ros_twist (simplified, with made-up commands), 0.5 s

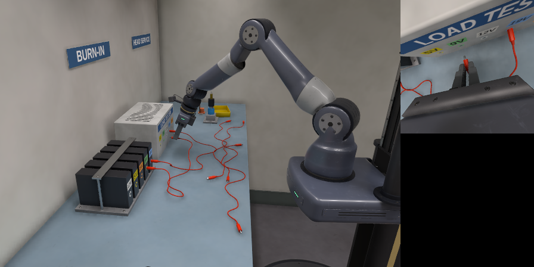R 583 -326 74, 39 -5 -92, -12 -99 0, 9. Camera 446 864 557, 3 -93 -37, -100 -3 1

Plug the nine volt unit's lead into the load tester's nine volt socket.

twist: {linear: {x: 0.025, y: -0.001, z: -0.017}, angular: {x: 0.00, y: 0.00, z: 0.02}}
gripper: {position: 0.000}
